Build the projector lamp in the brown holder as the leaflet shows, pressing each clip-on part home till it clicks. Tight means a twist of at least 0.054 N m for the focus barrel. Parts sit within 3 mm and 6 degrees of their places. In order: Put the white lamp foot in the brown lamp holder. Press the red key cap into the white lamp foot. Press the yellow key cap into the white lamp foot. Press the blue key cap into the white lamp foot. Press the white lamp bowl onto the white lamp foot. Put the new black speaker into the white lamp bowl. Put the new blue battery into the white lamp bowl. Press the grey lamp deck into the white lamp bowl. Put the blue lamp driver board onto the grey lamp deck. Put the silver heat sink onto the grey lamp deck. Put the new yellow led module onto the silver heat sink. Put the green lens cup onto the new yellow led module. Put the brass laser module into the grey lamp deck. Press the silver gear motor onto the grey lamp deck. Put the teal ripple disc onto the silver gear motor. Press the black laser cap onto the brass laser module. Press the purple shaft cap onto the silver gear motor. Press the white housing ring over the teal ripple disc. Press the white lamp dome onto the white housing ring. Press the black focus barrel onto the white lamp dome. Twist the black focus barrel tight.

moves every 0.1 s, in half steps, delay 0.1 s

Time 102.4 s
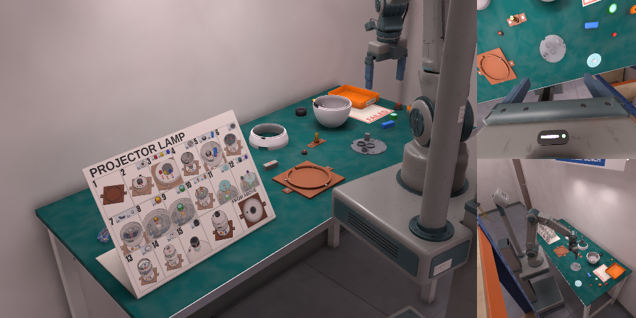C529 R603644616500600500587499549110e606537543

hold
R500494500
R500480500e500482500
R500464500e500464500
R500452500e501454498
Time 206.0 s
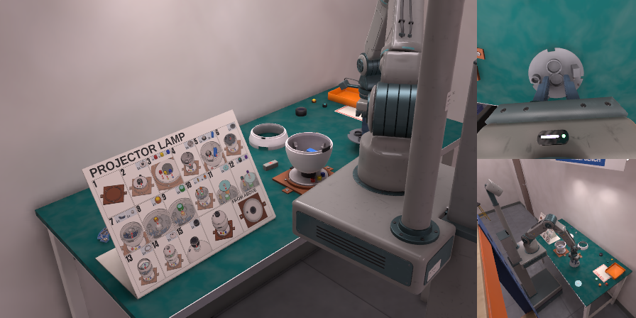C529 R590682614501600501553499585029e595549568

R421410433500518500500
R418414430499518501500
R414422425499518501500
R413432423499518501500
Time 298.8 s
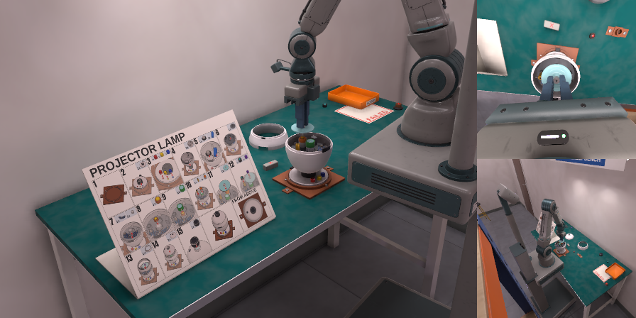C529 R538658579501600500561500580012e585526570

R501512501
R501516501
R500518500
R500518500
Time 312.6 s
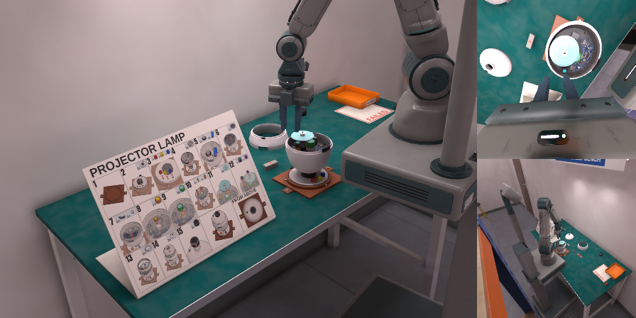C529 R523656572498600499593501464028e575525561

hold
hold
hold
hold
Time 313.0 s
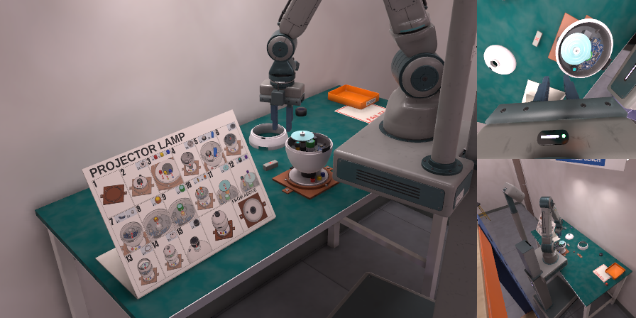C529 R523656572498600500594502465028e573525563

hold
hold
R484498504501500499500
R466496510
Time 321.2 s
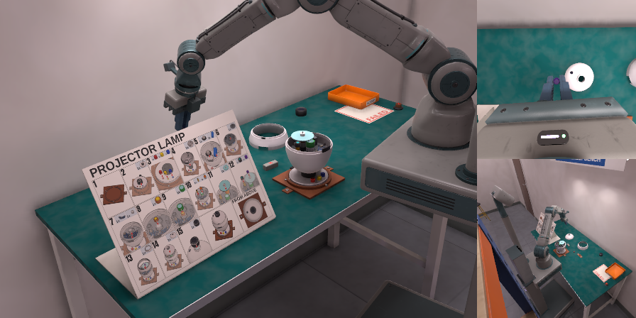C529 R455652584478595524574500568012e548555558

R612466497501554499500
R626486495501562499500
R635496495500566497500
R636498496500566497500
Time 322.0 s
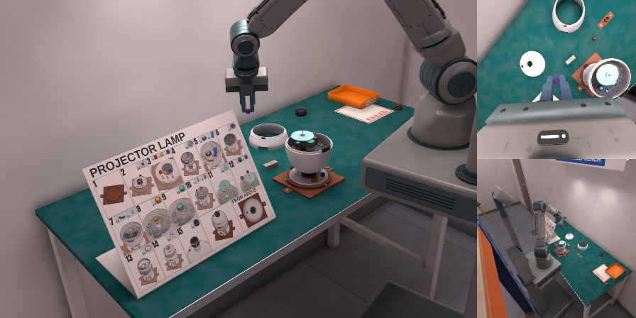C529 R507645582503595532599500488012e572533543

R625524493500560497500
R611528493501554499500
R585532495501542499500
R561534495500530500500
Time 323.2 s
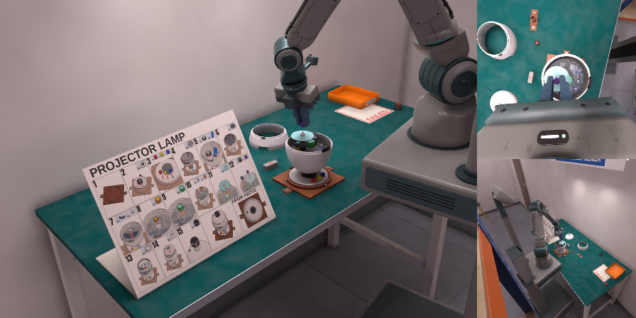C529 R538656580520595525580499440012e575531542

R500514500487502507500
R500516500
R499516499
R500516500
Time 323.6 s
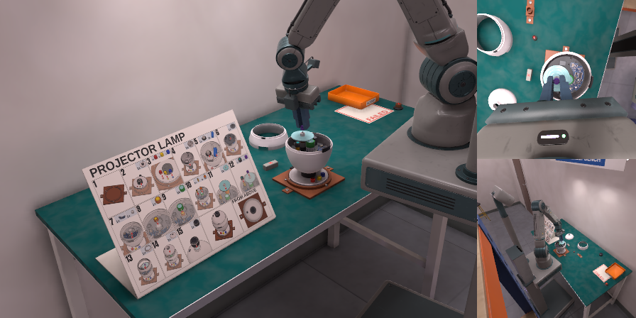C529 R538660580516597518580498440012e574532545

R501512501
R501510501
R501512501
R501514501
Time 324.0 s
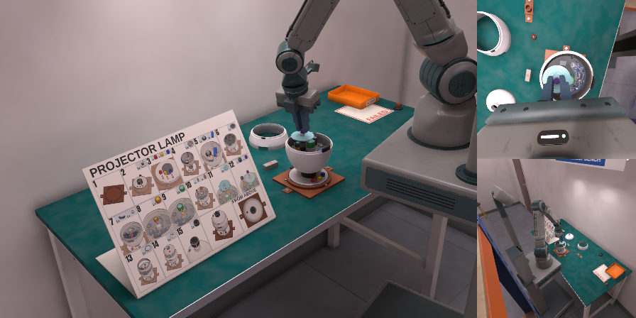C529 R538661580516597518580498439012e573532545

R501514501
hold
hold
R501510501
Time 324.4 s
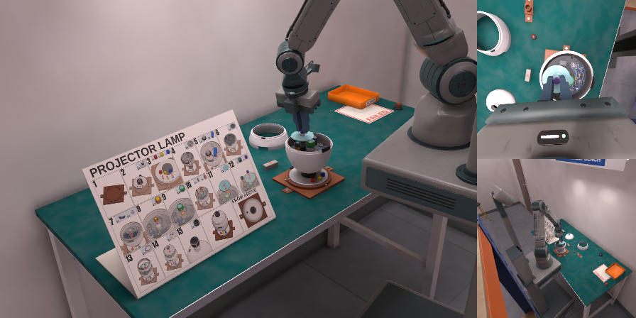C529 R538661580516597518580498439012e573533545

R501506501
R500504500
R500500500
hold
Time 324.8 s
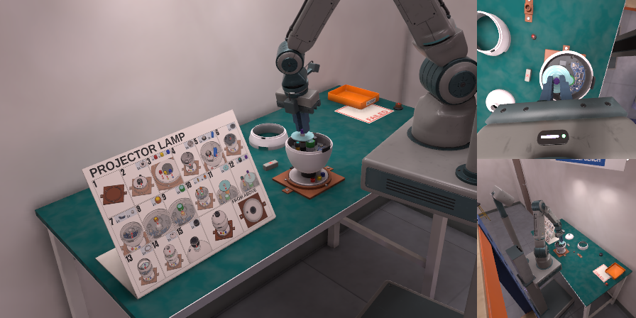C529 R538661580517597518580498439012e573533545

hold
R500500500500500500510
R500500500500500500506
hold
hold
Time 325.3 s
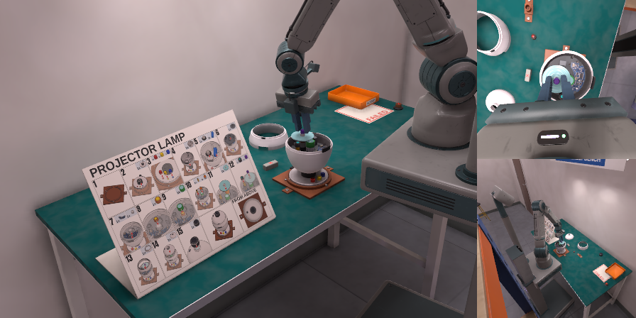C529 R538661580517597518580498439018e573533545

R501490501
R501474501
R495460513499496501500
R487460534497492503500
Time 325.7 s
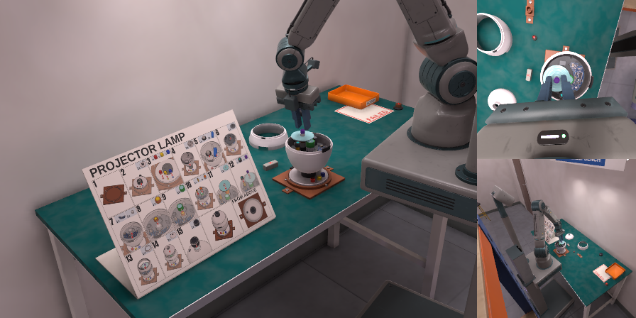C529 R538657581516597518580498440018e577530546

R476474569494488505500
R462496601491482508500
R458520619488480508540
R458542619488478508540
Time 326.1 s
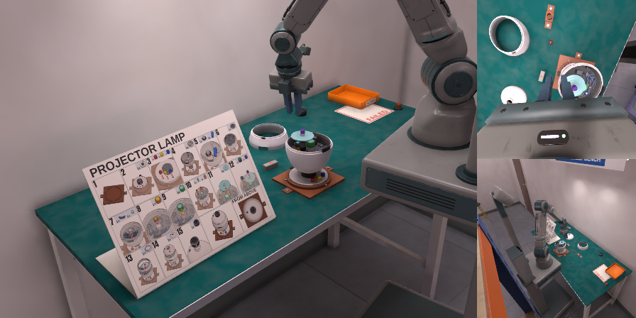C529 R531655599510599514587499450022e574532557

R459558615488478508540
R461566610488480508517e458560610
R464572605488482508500e466566613
R465572598490482507500
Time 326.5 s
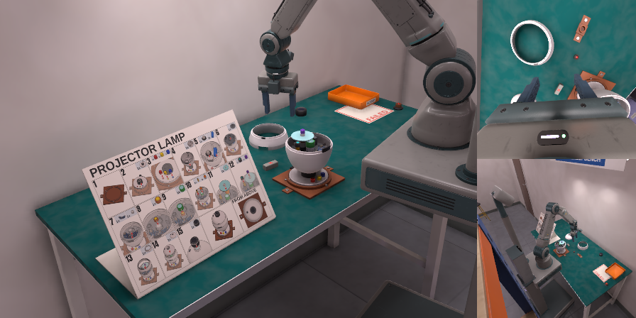C529 R523668623503600506593499463070e565545579

R470566585491484505500
R475558567493486504500
R481548550496490504500
R487534534496492504500
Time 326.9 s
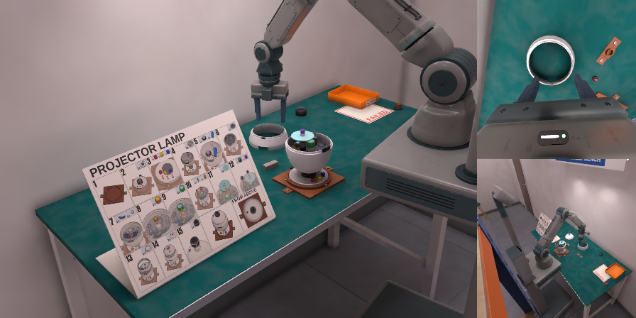C529 R518681639500600500596500474070e561558595

R492520518
R497508508
hold
hold
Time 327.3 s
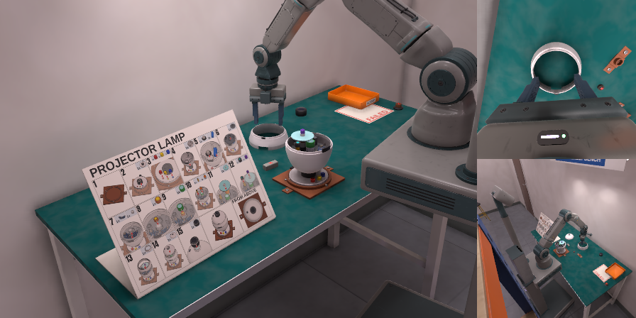C529 R517683640499600499597501475070e560561598

hold
hold
R500514500
R500528503501498499500
R500536503
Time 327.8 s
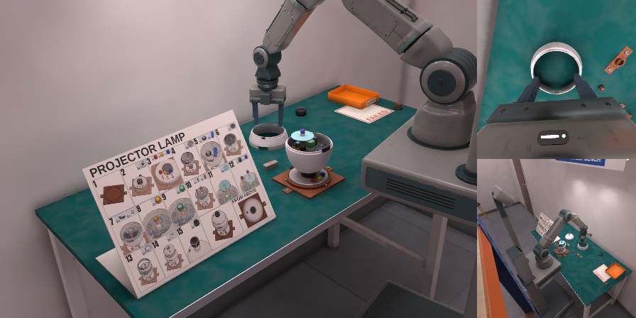C529 R517686640500600500597500475070e559563598

R500532500
R500524500
R500514500
R500506500
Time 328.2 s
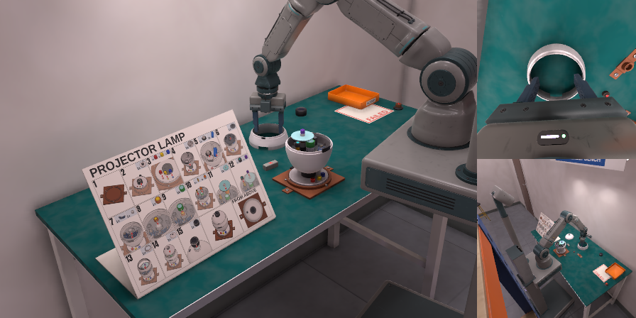C529 R517691641500600500597500476070e558566599

R500502500
hold
R500500500500500500524
R500496500
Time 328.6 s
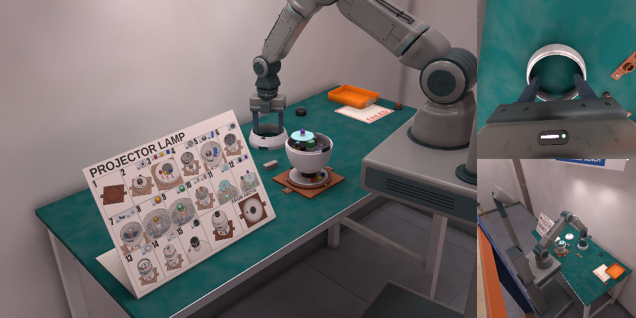C529 R517691641500600500597500476085e557566600

R500494500
hold
hold
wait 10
R501482499
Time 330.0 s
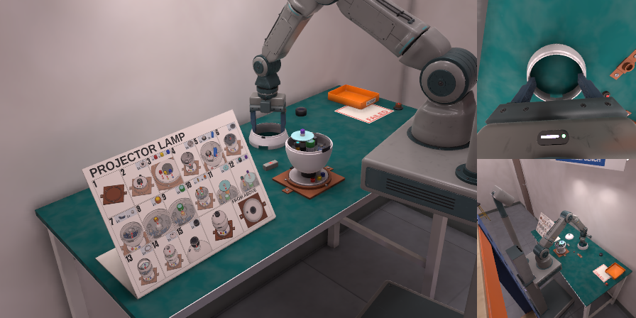C529 R517691641500600500597500476085e558566599

R503464494500498500500
R508444482500492500500
R513432466500484500500
R519418447500476500500
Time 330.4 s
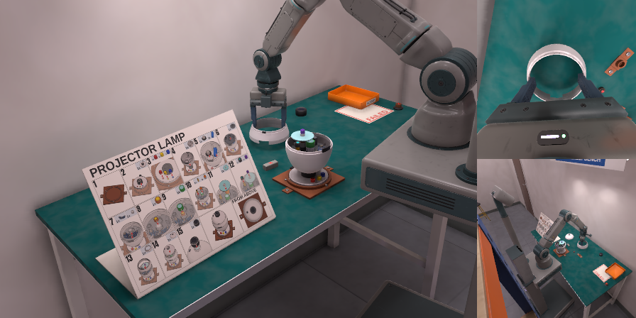C529 R518682638500600500598500479085e562557595

R525410430499468499500
R531408419499464499500
R533410418499462499500
R533410415500462500500
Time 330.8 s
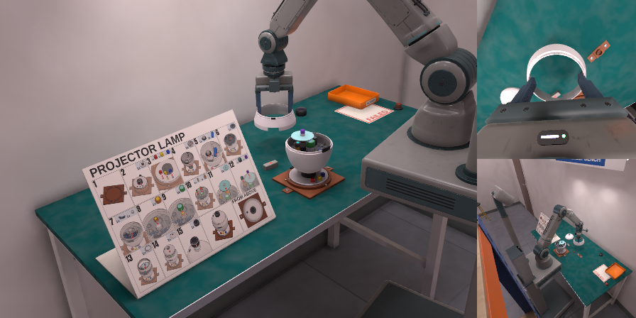C529 R523664623500600500600500503085e573540583

R533414412499460501500
R537432405499456499500
R540454397499452499500
R542476387499448499500
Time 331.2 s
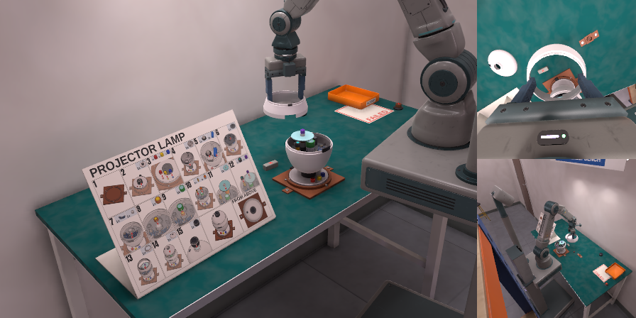C529 R531648604500600500595500533085e587528570

R542490384499448499500
R541500391499450499500
R536508406500458500500
R525522439500472500500
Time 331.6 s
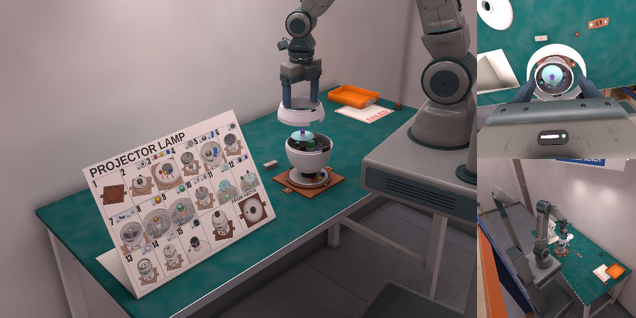C529 R540647579500600500574500567085e597523561

R513536466499484499500
R505540487
R500534497
R501518499
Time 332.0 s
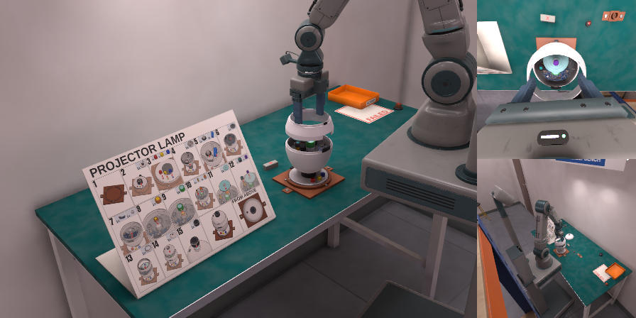C529 R542653575500600500569500572085e592525562

hold
hold
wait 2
R500500503
hold
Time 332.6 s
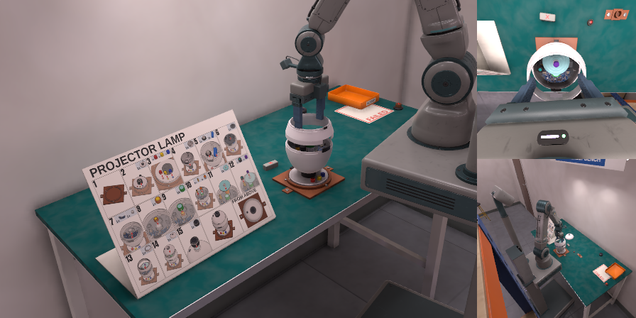C529 R542655575500600500569500572085e592525562

R501500501
hold
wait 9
R500506500
R499512499501500501500
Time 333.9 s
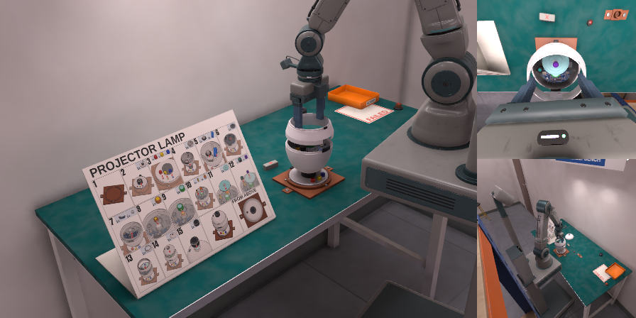C529 R542656575500600500569500572085e591525562

R499514499
R499514499
R500514500
R499514501
